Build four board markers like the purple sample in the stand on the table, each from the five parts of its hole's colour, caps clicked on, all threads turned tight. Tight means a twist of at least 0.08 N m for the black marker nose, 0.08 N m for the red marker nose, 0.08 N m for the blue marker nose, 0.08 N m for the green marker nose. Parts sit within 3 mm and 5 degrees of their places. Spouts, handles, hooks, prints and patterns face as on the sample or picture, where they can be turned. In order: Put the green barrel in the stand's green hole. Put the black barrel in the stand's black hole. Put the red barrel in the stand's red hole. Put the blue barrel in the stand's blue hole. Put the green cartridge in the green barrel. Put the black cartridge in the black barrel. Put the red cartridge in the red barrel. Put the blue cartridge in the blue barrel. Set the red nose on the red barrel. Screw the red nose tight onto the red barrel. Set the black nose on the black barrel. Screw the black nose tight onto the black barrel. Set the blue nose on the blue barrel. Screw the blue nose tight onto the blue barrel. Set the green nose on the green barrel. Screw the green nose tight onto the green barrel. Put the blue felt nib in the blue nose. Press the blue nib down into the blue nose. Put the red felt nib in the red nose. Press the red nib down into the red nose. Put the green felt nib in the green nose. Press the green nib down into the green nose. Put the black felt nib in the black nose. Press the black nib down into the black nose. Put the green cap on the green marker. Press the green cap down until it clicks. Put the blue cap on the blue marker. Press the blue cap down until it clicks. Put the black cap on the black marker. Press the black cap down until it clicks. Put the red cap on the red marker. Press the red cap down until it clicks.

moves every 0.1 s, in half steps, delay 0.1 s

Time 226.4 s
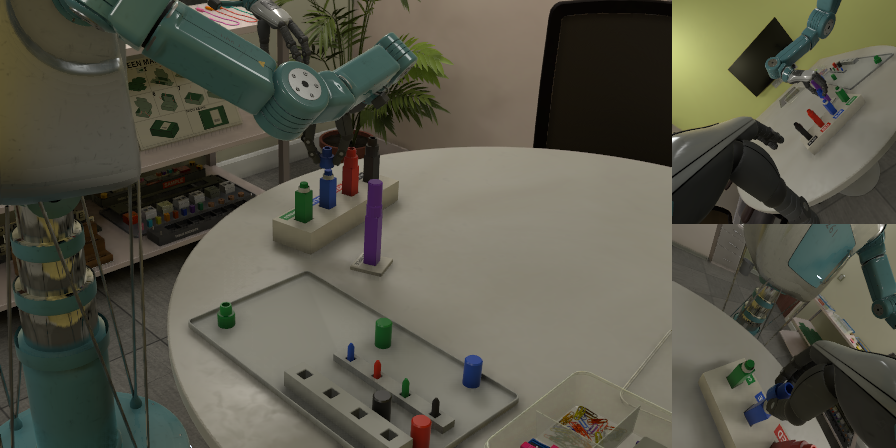C527 R496650618497600500403498523020t516529624i521564625m504565625e482602559 L470628701519597482428526564096t515512623i521394624m504394625e379591704

hold
hold
R500500500
hold
hold
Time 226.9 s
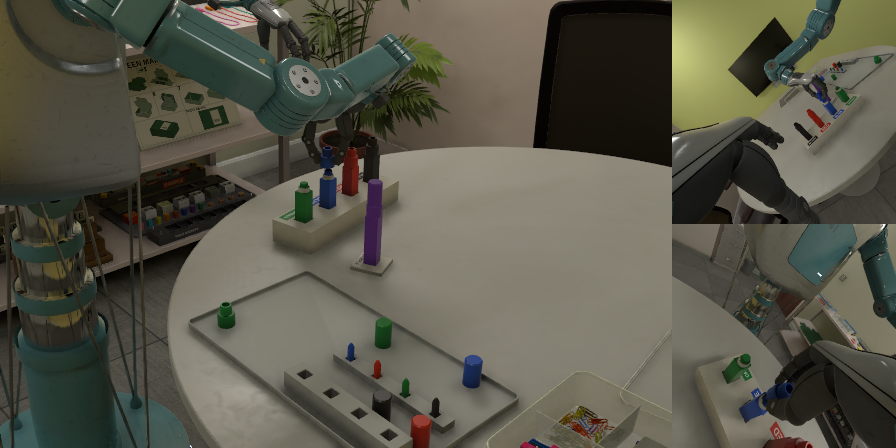C527 R496650619498600500403498523020t516529624i521564625m504565625e482602560 L470628701519597482428526564096t515512623i521394624m504394625e379591704

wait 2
R501502498t500513497
R502502497
R502504497499500497500
R501504498
R500506500
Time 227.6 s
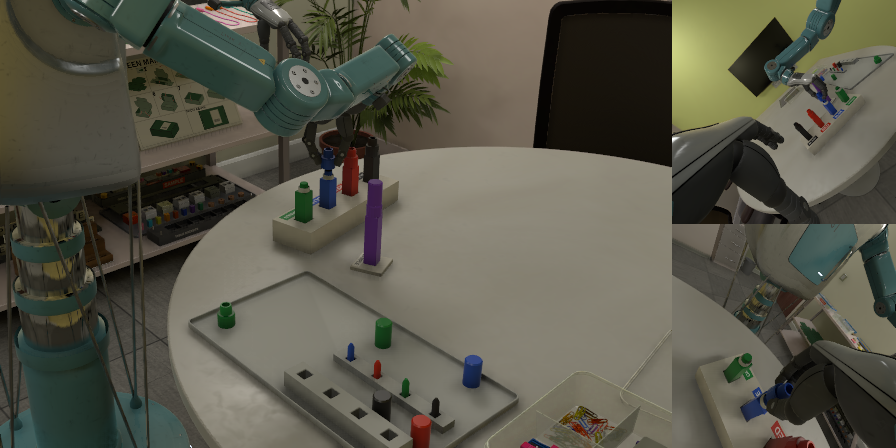C527 R497651619499600500403499523020t515529624i521564625m504565625e482602560 L470628701519597482428526564096t515512623i521394624m504394625e379591704

R500506500
R500508500
R500510500
R500510500
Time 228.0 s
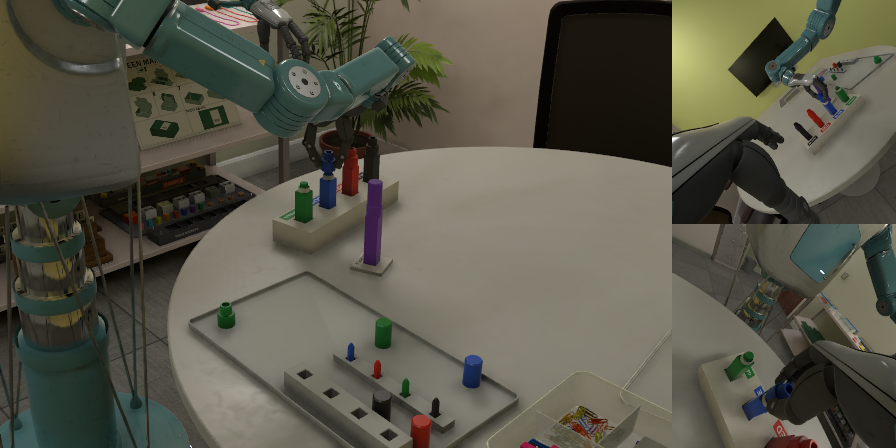C527 R497653619499600500403499523020t515529624i521564625m504565625e481603560 L470628701519597482428526564096t515512623i521394624m504394625e379591704

R500510500
R500510500
R500510500
R500510500
